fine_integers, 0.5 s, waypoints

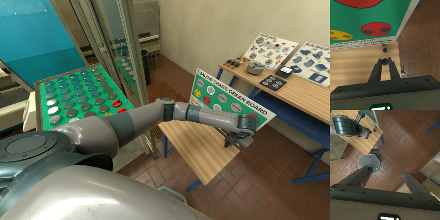R 333 -361 484, 0 0 -100, 0 -100 0, 128. L 543 -187 127, 24 -13 -96, -47 -88 0, 23. Base. Head 25 50. Camera 126 28 763, 58 27 -77, 42 -91 0
33315,-36089,48397,-31372,3,-8,12800,54349,-18669,12713,29574,-7424,4100,2278,0,0,0,4367,8714

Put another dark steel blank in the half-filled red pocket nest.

33300,-36097,48391,-31417,9,16,12800,51186,-4110,12754,29619,-7413,3994,0,43,44,7,4370,8715
